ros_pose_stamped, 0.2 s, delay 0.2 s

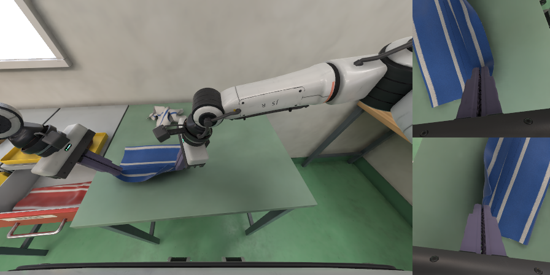R 387 90 910, 5 36 -93, 94 29 16, 3. L 369 293 909, 11 -35 -93, -98 11 -16, 2. Base. Head 0 48. Camera 149 0 1314, 67 0 -74, 0 -100 0
right_pose: {position: {x: 0.3869, y: 0.0896, z: 0.9096}, orientation: {x: -0.574, y: -0.798, z: -0.164, w: 0.085}}
right_gripper: {position: 0.0026}
left_pose: {position: {x: 0.3685, y: 0.2935, z: 0.9089}, orientation: {x: 0.643, y: -0.742, z: 0.174, w: 0.075}}
left_gripper: {position: 0.0023}
base: {forward: 0.0000, left: 0.0000, turn_left: 0.000}
head: {pan: -0.001, tilt: 0.839}

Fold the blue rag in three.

right_pose: {position: {x: 0.4046, y: 0.0901, z: 0.9147}, orientation: {x: -0.626, y: -0.747, z: -0.170, w: 0.148}}
right_gripper: {position: 0.0000}
left_pose: {position: {x: 0.3873, y: 0.2952, z: 0.9137}, orientation: {x: 0.689, y: -0.689, z: 0.179, w: 0.135}}
left_gripper: {position: 0.0043}
